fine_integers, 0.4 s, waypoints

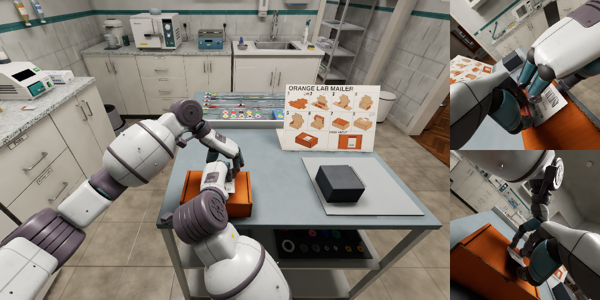R 645 6 963, 45 -27 -85, 88 -2 48, 32, tips 24 31 152, 29 85 154, 5 82 155. L 722 3 945, 0 1 -100, 2 100 1, 27, tips 24 -34 153, 30 -81 154, 6 -82 154. Base. Head 0 38. Camera 202 1 1456, 79 0 -62, 0 -100 0
64472,559,96285,19221,17486,2119,3196,2372,3120,15240,2940,8518,15446,530,8193,15482,72227,321,94496,-380,-31397,-87,2714,2359,-3384,15296,2963,-8084,15409,575,-8190,15378,0,0,0,9,6645

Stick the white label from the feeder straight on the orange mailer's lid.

62290,568,96576,19554,17970,1518,3184,2116,3150,15266,2938,8410,15430,533,8215,15479,72246,347,93339,-374,-31414,74,2810,2159,-3384,15296,3000,-8220,15433,571,-8209,15396,10,4,-1,12,6642
